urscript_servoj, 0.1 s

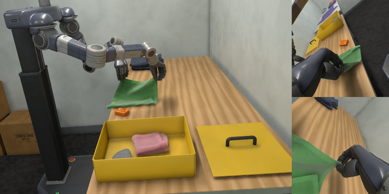R joints 22 75 -87 55 102 -52 -44, 614 -35 134, 2 3 -100, 38 92 4, 0, tips 17 43 122, 21 58 126, 3 55 125, -13 51 122, -28 53 109. L joints 38 24 -57 108 53 -90 -42, 389 36 133, 1 -7 -100, -19 98 -7, 0, tips 17 -47 121, 21 -55 124, 4 -57 124, -12 -54 121, -28 -56 109. Torso joints 626. Base. Camera 609 -1552 639, -4 93 -38, 100 1 -8
servoj([0.3792, 1.3032, -1.5203, 0.9629, 1.7784, -0.9143, -0.7733]) # right
rq_move(255) # right
set_thumb([0.017, 0.043, 0.122]) # right
set_index([0.021, 0.058, 0.126]) # right
set_middle([0.003, 0.055, 0.125]) # right
set_ring([-0.013, 0.051, 0.122]) # right
set_little([-0.028, 0.053, 0.109]) # right
servoj([0.6608, 0.4233, -0.9972, 1.8855, 0.9334, -1.5733, -0.7307]) # left
rq_move(255) # left
set_thumb([0.017, -0.047, 0.121]) # left
set_index([0.021, -0.055, 0.124]) # left
set_middle([0.004, -0.057, 0.124]) # left
set_ring([-0.012, -0.054, 0.121]) # left
set_little([-0.028, -0.056, 0.109]) # left
set_torso([0.626])
set_base([0.000, 0.000, 0.0000])

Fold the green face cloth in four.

servoj([0.3765, 1.3128, -1.5150, 0.9679, 1.7763, -0.9211, -0.7615]) # right
set_thumb([0.018, 0.056, 0.117]) # right
set_index([0.020, 0.047, 0.122]) # right
set_middle([0.004, 0.051, 0.123]) # right
servoj([0.6485, 0.4280, -0.9957, 1.9082, 0.9271, -1.5806, -0.6952]) # left
set_thumb([0.018, -0.056, 0.117]) # left
set_index([0.021, -0.050, 0.122]) # left
set_middle([0.004, -0.053, 0.122]) # left
set_ring([-0.012, -0.055, 0.121]) # left
set_base([0.000, 0.000, 0.0002])
